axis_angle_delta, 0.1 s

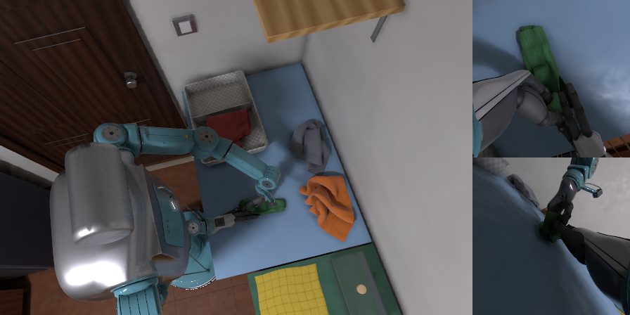R 335 -33 778, 43 -5 -90, 89 -13 43, 30, tips 56 104 74, 26 144 95, 4 153 102. L 400 -9 836, -84 -21 -50, -48 -12 87, 5, tips 11 -19 125, 20 -37 120, 5 -42 122. Base. Camera 358 -256 2044, 5 37 -93, 95 -32 -7

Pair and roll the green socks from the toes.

right position: 0.0 0.0 -0.2; rotation: -0.46 0.74 0.49 0.9; gripper: 2.9; thumb: 0.0 0.0 0.0; index: 0.2 -0.2 0.3; middle: 0.0 0.0 0.0
left position: 0.0 -0.1 0.1; rotation: -0.94 0.31 -0.16 0.1; gripper: 0.5; thumb: -0.1 0.4 0.0; index: -0.2 0.7 -0.4; middle: 0.0 0.2 -0.1
base: 0.0 0.0 0.0
